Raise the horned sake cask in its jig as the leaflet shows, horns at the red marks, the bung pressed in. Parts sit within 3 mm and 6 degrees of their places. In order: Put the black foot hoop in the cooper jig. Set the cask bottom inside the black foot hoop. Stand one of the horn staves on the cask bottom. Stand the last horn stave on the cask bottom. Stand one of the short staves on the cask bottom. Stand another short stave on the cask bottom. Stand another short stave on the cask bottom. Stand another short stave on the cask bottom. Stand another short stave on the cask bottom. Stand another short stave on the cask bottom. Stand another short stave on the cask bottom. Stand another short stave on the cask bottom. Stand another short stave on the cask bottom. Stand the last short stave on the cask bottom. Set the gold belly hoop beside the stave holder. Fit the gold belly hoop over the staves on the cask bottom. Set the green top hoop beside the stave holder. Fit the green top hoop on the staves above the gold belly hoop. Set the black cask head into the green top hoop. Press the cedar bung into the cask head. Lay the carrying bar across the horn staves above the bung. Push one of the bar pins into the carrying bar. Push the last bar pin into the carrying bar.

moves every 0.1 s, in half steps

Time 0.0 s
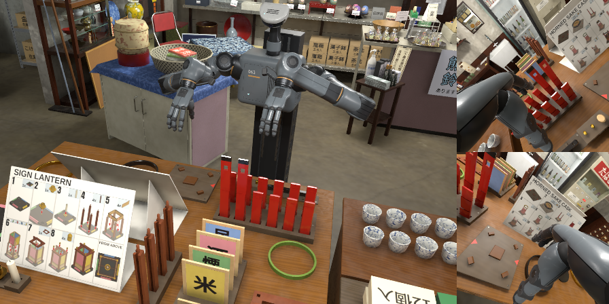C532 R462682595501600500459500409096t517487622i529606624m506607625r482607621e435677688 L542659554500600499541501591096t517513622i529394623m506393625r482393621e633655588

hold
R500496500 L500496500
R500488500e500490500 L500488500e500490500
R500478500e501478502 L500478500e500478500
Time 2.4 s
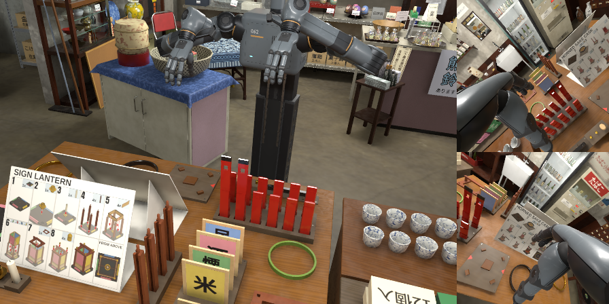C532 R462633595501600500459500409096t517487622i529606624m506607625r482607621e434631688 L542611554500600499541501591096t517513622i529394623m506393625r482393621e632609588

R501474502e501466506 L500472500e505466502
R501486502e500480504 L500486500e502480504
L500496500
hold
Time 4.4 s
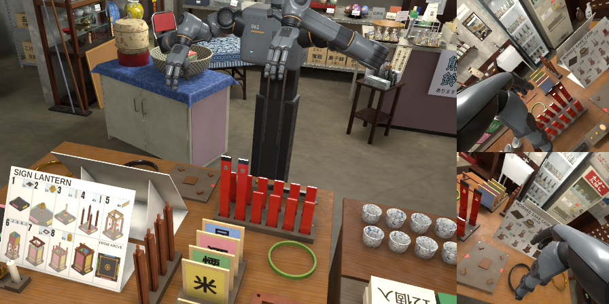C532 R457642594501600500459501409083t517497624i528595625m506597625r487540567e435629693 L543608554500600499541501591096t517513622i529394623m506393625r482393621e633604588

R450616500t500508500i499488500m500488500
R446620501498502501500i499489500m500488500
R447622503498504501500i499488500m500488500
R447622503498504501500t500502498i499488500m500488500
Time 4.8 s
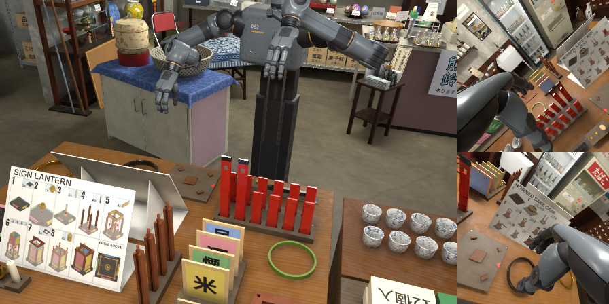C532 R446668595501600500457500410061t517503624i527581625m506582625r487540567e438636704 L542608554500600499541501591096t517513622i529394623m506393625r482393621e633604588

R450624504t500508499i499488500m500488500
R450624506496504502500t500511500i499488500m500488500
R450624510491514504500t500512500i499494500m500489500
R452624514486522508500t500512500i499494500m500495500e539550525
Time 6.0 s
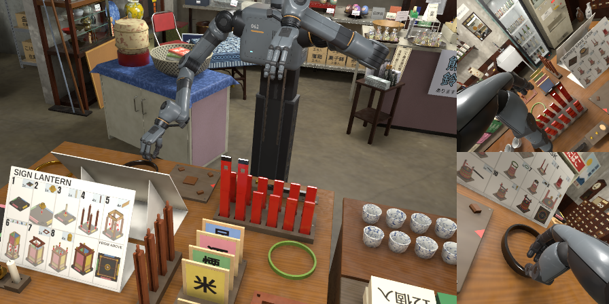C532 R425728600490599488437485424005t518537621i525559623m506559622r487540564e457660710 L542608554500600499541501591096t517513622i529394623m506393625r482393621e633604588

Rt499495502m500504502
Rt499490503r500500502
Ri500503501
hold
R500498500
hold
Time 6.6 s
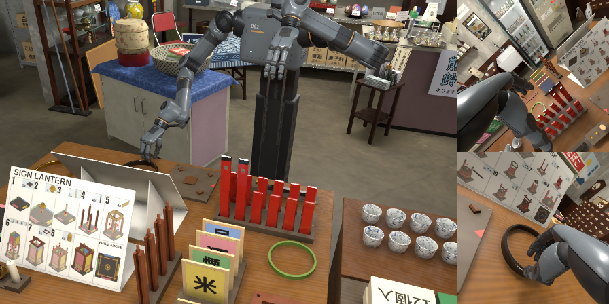C532 R425728600490599488437485424020t517528624i525565625m506565625r487540567e457660710 L542608554500600499541501591096t517513622i529394623m506393625r482393621e633604588

R499498498
hold
R500500500
hold
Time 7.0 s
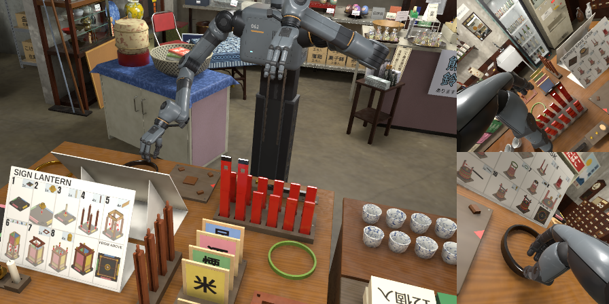C532 R425728599490599488437485424020t517528624i525565625m506565625r487540567e457660710 L542608554500600499541501591096t517513622i529394623m506393625r482393621e633604588

R502504504
R505514507
R507526506
R506534504498500501500
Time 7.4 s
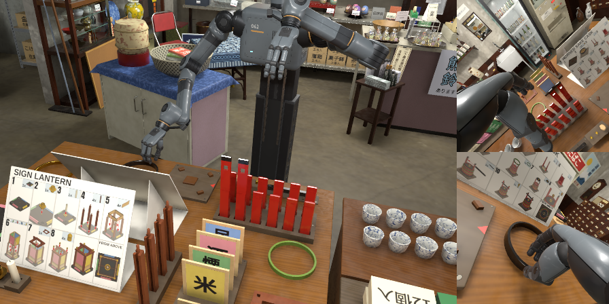C532 R426732600490599488437485424020t517528624i525565625m506565625r487540567e459661710 L542608554500600499541501591096t517513622i529394623m506393625r482393621e633604588

R502532504
R501524502
R500512500
hold
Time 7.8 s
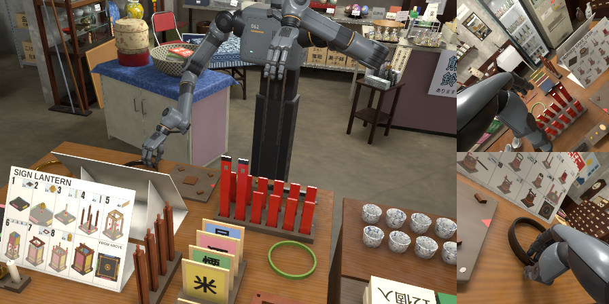C532 R426736601490599487437484424020t517528624i525565625m506565625r487540567e461663709 L542608554500600499541501591096t517513622i529394623m506393625r482393621e633604588

hold
Rt500503500i500496500m500497500
Rt500505500i499494500m500495500
Rt500505500i499494500m500495500
Rt500505500i499494500m500494500
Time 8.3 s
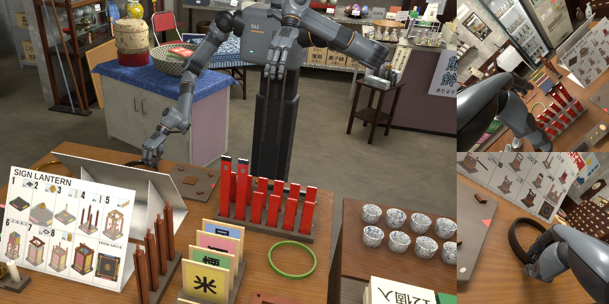C532 R426736601490599487437484424010t517533624i525560625m506560625r487540567e461663709 L542608554500600499541501591096t517513622i529394623m506393625r482393621e633604588

Rt500504500i499494500m500494500
Rt500504500i499493500m500494500
Rt500505500i499494499m500494499
Rt501507498i500495498m500496498
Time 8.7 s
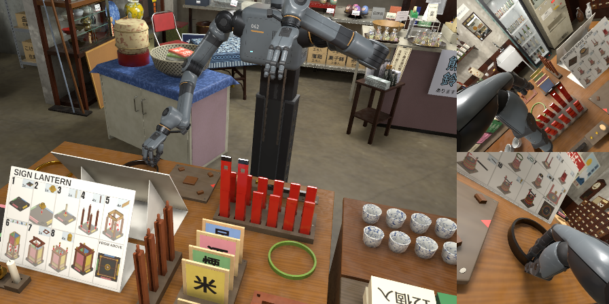C532 R426736601490599487437484424003t517535624i524554626m506555625r487540567e461663709 L542608554500600499541501591096t517513622i529394623m506393625r482393621e633604588

Rt503521491i499490495m500491494r500500498
Rt505533483i499484492m500486491r500500497
Rt505535481i499482491m500484490
Ri498480491m500484491r500500497
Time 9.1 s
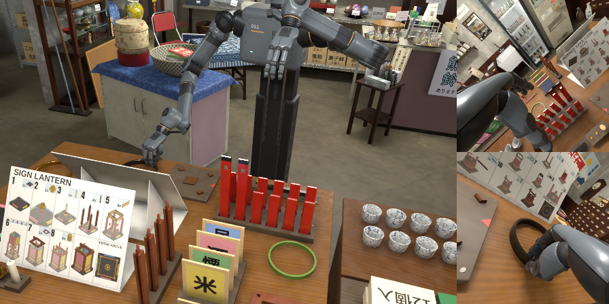C532 R426736601490599488437484424000t517538623i524555625m506554624r487540564e461663709 L542608554500600499541501591096t517513622i529394623m506393625r482393621e633604588

Rt505533483r500500497
hold
Rr500500497
hold
hold
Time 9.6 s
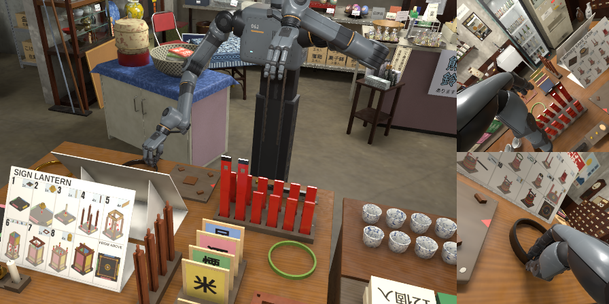C532 R426736601490599487437484424000t517538623i524555625m506554624r487540560e461663709 L542608554500600499541501591096t517513622i529394623m506393625r482393621e633604588

R500492500i498480490r500501498
R500484500
R503470501
R506456499501498502500r500501498
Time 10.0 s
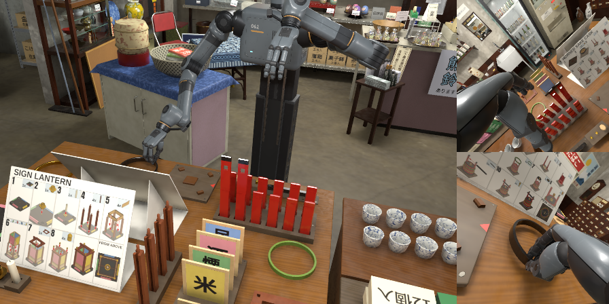C532 R426731601490599487437484424000t517538623i524555625m506554624r487541558e460662710 L542608554500600499541501591096t517513622i529394623m506393625r482393621e633604588

R524448496499488503500
R548448490497476503500e474476522
R576454485497466503500
R597458478495462504500
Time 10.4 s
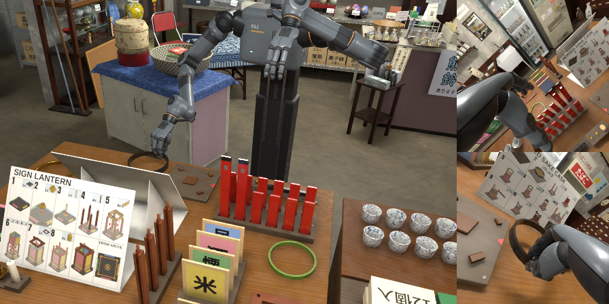C532 R439721598490598484454481413000t517538623i524555625m506554624r487542556e456658715 L542608554500600499541501591096t517513622i529394623m506393625r482393621e633604588

R611468475496468502500
R617478474496474500500
R615490475496480500500e517518484
R607500476497484499500
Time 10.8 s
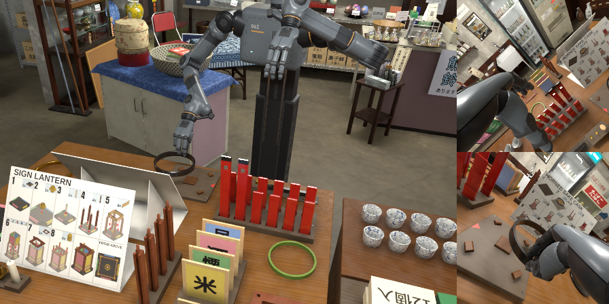C532 R464717592493598479470478407000t517538623i524555625m506554624r487542556e458660713 L542608554500600499541501591096t517513622i529394623m506393625r482393621e633604588

R583516480497490499500
R555530487497494499500
R528530495
R508522499
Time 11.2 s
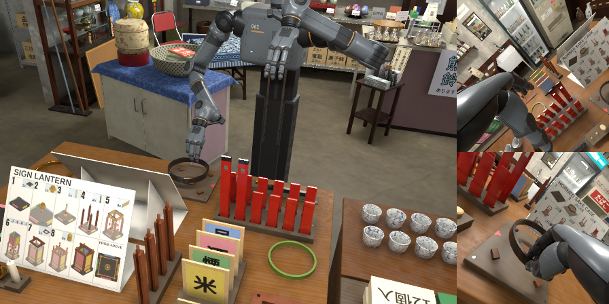C532 R474722590494597478474477406000t517538623i524555625m506554624r487542556e464665710 L542608554500600499541501591096t517513622i529394623m506393625r482393621e633604588

hold
hold
R500500500
hold
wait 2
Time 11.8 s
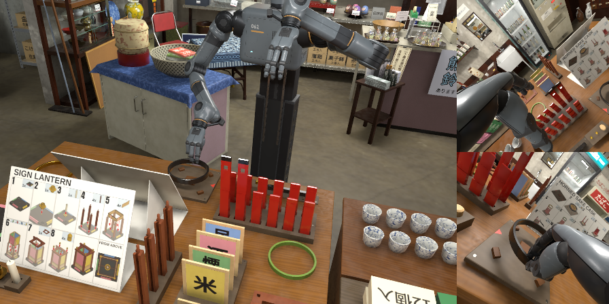C532 R474723590494597478474477406000t517538623i524555625m506554624r487542556e465665710 L542608554500600499541501591096t517513622i529394623m506393625r482393621e633604588

R501502502
R503506501502500499500
R503508501
R502508499
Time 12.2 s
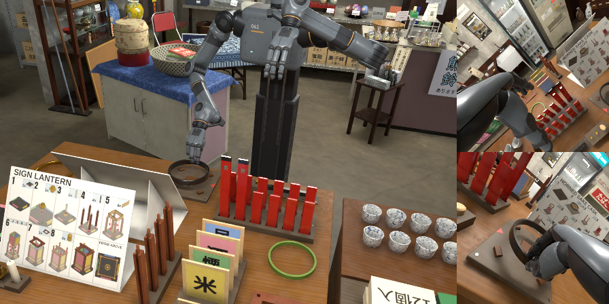C532 R475725590494598479474478406000t517538623i524555625m506554624r487542556e465666709 L542608554500600499541501591096t517513622i529394623m506393625r482393621e633604588

R502510499
R503510501503500501500
R503510501
R502510499
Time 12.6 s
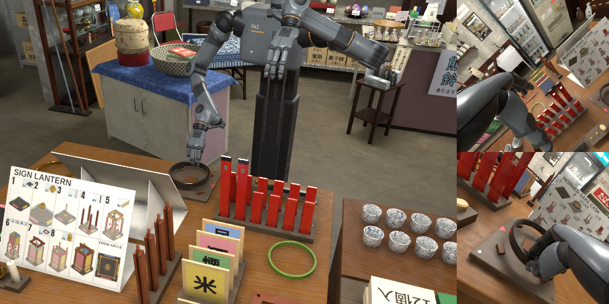C532 R475727590494598480474479406000t517538623i524555625m506554624r487542556e466666709 L542608554500600499541501591096t517513622i529394623m506393625r482393621e633604588

R503510501
R503510501502500499500
R504510500
R502510499
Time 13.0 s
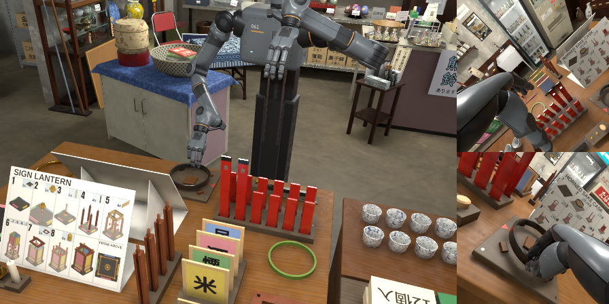C532 R476729590494598481474480406000t517538623i524555625m506554624r487542556e467667708 L542608554500600499541501591096t517513622i529394623m506393625r482393621e633604588

R502510499
R500510500
R500510500
R500510500
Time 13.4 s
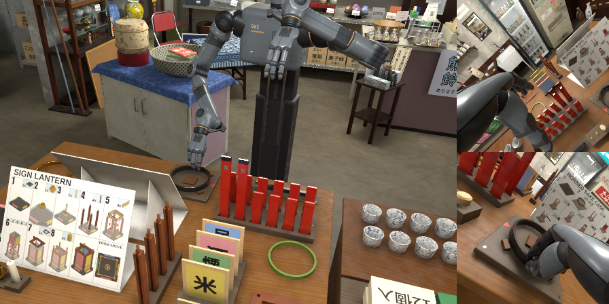C532 R476732590494598481474480406000t517538623i524555625m506554624r487542556e468668708 L542608554500600499541501591096t517513622i529394623m506393625r482393621e633604588

R500510500
R501510502
R500508500
R500500500
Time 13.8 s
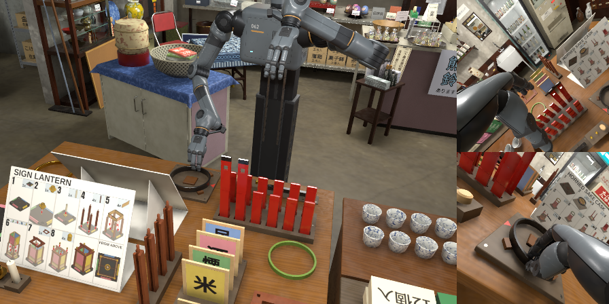C532 R476733590494598480474480406000t517538623i524555625m506554624r487542556e469668708 L542608554500600499541501591096t517513622i529394623m506393625r482393621e633604588

hold
hold
hold
hold
hold
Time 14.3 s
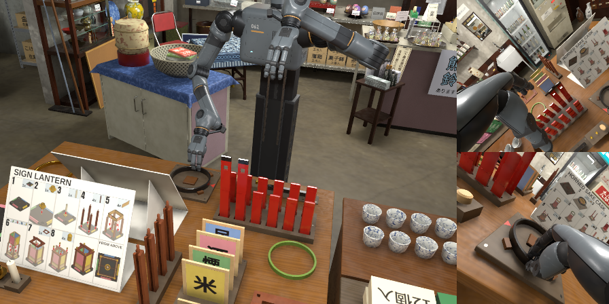C532 R476733590494598481474480406000t517538623i524555625m506554624r487542556e469668708 L542608554500600499541501591096t517513622i529394623m506393625r482393621e633604588

Rt505529486i498481491m500486492r500501500
Rt502514495i499491497m500493497
Rt500499500i500501500m500501500r500499500
Ri500501500r500499500
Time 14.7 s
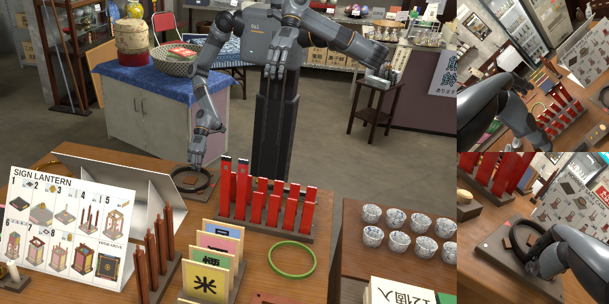C532 R476733590494598481474480406003t517536623i524556625m506556625r487542556e469668708 L542608554500600499541501591096t517513622i529394623m506393625r482393621e633604588

Rt500499500i500502500m500502500
Rt500499500i500502500m500502500
Rt500497500i500503500m500504500
Rt500492500i501507500m500507500r500499504
Rt500493500r500499507
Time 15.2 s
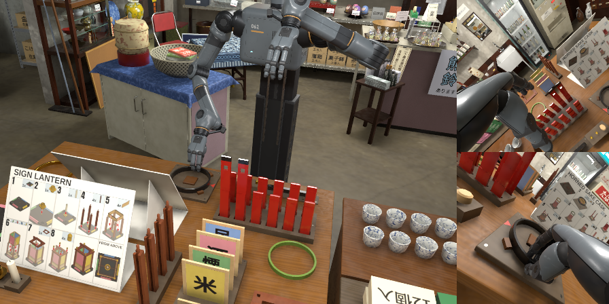C532 R476733590494598481474480406014t517531623i525561625m506561625r487541558e469668708 L542608554500600499541501591096t517513622i529394623m506393625r482393621e633604588

Rt500496500r500499508
hold
Rr500500504
hold
hold
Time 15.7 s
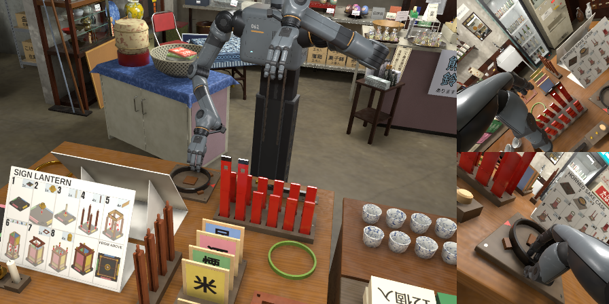C532 R476733590494598481474480406019t517529623i525564625m506564625r487540566e469668708 L542608554500600499541501591096t517513622i529394623m506393625r482393621e633604588

R498490501t500501500i500500499
R499478503
R497458503
R491442508502502499500
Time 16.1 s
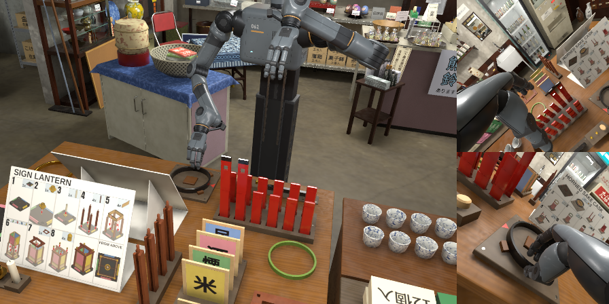C532 R476728590494598481474480406018t517530623i525564624m506564625r487540566e467667709 L542608554500600499541501591096t517513622i529394623m506393625r482393621e633604588

R473434524508504499500
R454434541516504497500
R435440556525496494500e416426523
R420448567531486491500
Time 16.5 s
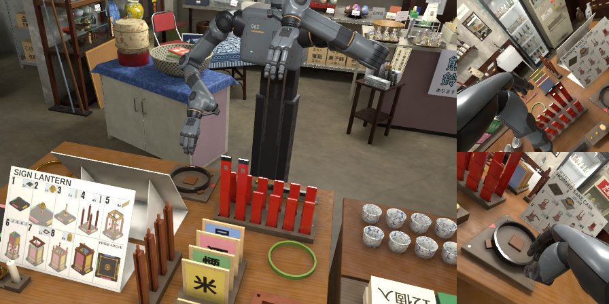C532 R466714598497600491473491404018t517530623i525564624m506564625r487540566e454657714 L543608554500600499541501591096t517513622i529394623m506393625r482393621e633604588

R415456575524478494500
R414462578512476497500
R415468577504480498500
R422472572499484498500
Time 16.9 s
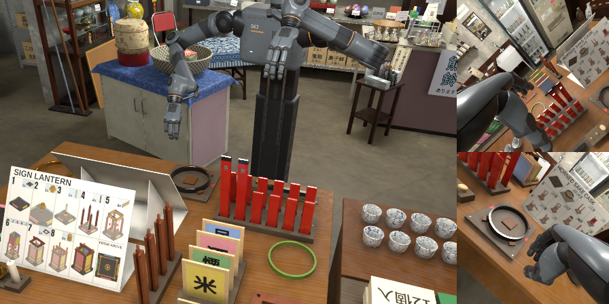C532 R448706615500600501488501401018t517530623i525564624m506564625r487540566e440633725 L542608554500600499541501591096t517513622i529394623m506393625r482393621e633604588

R444480552497490499500
R466486532
R482494514
hold
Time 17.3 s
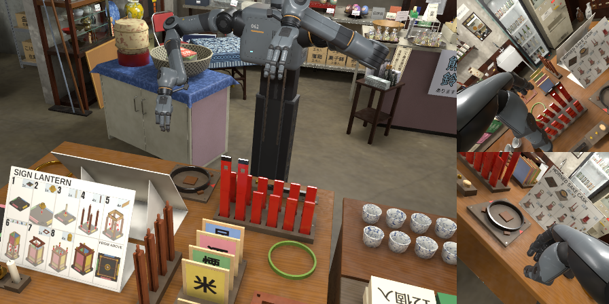C532 R439702623500600500492500400018t517530623i525564624m506564625r487540566e438620731 L542608554500600499541501591096t517513622i529394623m506393625r482393621e633604588

hold
hold
hold
hold
R501502502
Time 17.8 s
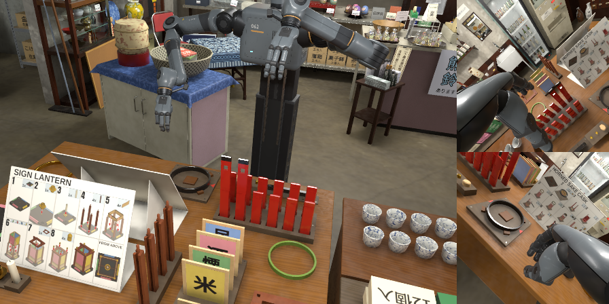C532 R439702623500600500492500400018t517530623i525564624m506564625r487540566e438620731 L542608554500600499541501591096t517513622i529394623m506393625r482393621e633604588

hold
hold
R499500503
hold
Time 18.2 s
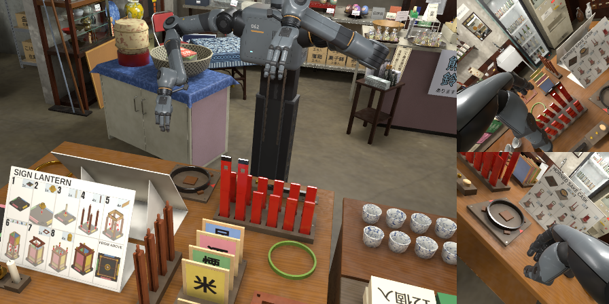C532 R439703624500600500492500400018t517530623i525564624m506564625r487540566e438620731 L542608554500600499541501591096t517513622i529394623m506393625r482393621e633604588

R500500500
B500500498
B500500490
B500500479
R499500503 B500500467
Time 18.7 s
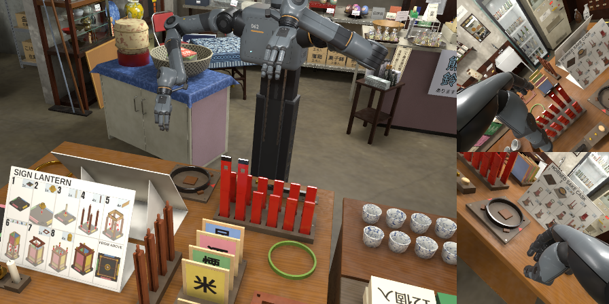C532 R437703627500600500489500401018t517530623i525564624m506564625r487540566e439620734 L539608554499600499544501590096t517513622i529394623m506393625r482393621e630604586

L495498502 B500500458
R497500504 B500500449
B500500441
B500500434
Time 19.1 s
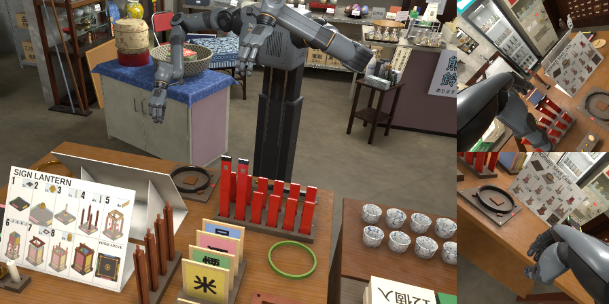C532 R428703646500600500475500403018t517530623i525564624m506564625r487540566e446620752 L518608559499600499556501583096t517513622i529394623m506393625r482393621e613604577

B500500429
R500500503 L500500503 B500500424
B500500421
B500500419
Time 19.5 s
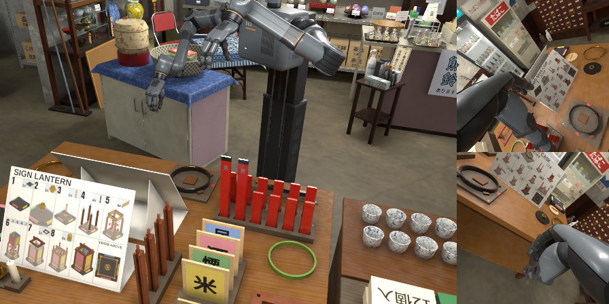C532 R420703677500600500454500411018t517530623i525564624m506564625r487540566e461620776 L488608572499600500573501568096t517513622i529394623m506393625r482393621e585604569

B500500419
B500500421
B500500424
B500500428
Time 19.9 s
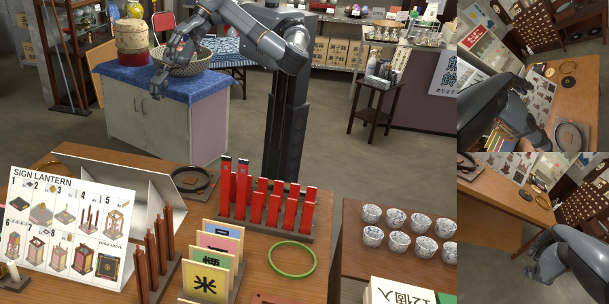C532 R420703711500600500434500424018t517530623i525564624m506564625r487540566e483620798 L461608593499600500587501549096t517513622i529394623m506393625r482393621e554604567

B500500434
B500500442
L501500498 B500500450
B500500459
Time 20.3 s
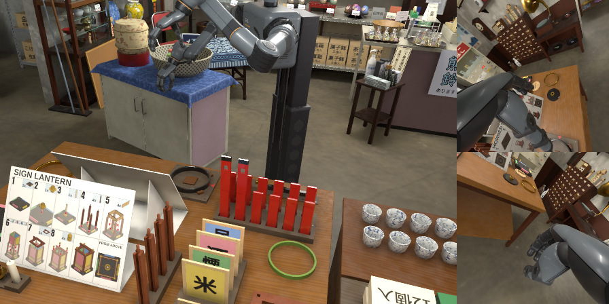C532 R424703737500600500422500438018t517530623i525564624m506564625r487540566e502620810 L444608613499600500595501532096t517513622i529394623m506393625r482393621e531604570

R501498496 L501500496 B500500469
R499498496 B500500480
L501500496 B500500491
R499500498 L504500495
